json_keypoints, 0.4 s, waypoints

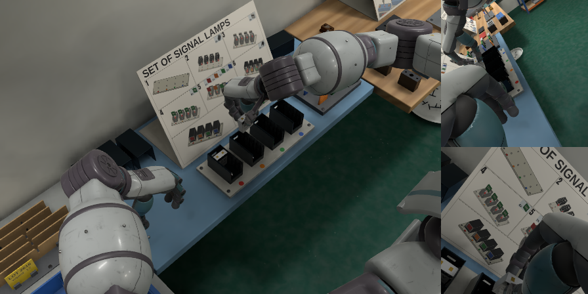R 674 26 138, -1 -14 -99, 100 -1 -1, 11, tips 21 43 153, 30 74 154, 6 75 155. L 598 381 165, 0 0 -100, 1 100 0, 62, tips 21 -16 153, 30 -99 155, 5 -99 155. Base. Camera 62 722 1173, 44 -44 -78, -71 -71 0
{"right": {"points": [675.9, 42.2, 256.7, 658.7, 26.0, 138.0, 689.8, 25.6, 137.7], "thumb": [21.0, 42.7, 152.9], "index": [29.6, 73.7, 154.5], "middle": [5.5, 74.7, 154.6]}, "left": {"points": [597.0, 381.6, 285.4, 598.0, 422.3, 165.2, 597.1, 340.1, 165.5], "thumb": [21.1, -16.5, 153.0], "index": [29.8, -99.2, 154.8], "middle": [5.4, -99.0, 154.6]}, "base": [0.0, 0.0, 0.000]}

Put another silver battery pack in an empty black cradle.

{"right": {"points": [672.7, 63.1, 248.1, 661.7, 46.5, 129.4, 681.7, 46.3, 129.2], "thumb": [23.2, 57.1, 148.6], "index": [29.9, 64.9, 151.5], "middle": [5.8, 70.2, 152.9]}, "left": {"points": [596.8, 381.3, 285.2, 597.9, 422.0, 165.0, 597.0, 339.7, 165.3], "thumb": [21.3, -16.5, 152.9], "index": [29.7, -99.4, 154.9], "middle": [5.4, -99.1, 154.6]}}
